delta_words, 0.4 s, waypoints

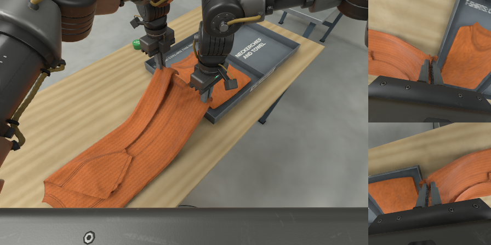R 70 456 382, 0 100 0, -71 0 -70, 8. L -86 455 539, 0 100 0, 71 0 71, 7. Base. Head 0 58. Camera 646, 0 85 53, 100 0 0

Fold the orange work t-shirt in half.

R up 8 away 1 tipaway 0 close 1 L up 8 away 1 tipaway 0 close 1 B500500500
